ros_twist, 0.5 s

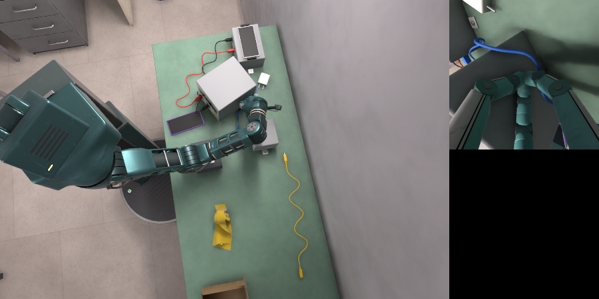R 127 531 76, -53 19 -83, 25 -90 -36, 0, tips 0 -6 153, 5 3 154, -5 3 154. Base. Camera 386 169 1253, -14 13 -98, 68 74 0

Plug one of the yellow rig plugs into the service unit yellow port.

twist: {linear: {x: 0.000, y: 0.000, z: -0.003}, angular: {x: 0.00, y: 0.00, z: 0.00}}
gripper: {position: 0.071}
thumb: {thumb_x: 0.000, thumb_y: 0.000, thumb_z: 0.000}
index: {index_x: 0.000, index_y: 0.000, index_z: 0.000}
middle: {middle_x: 0.000, middle_y: 0.000, middle_z: 0.000}
cmd_vel: {linear: {x: 0.000, y: 0.000}, angular: {z: 0.000}}
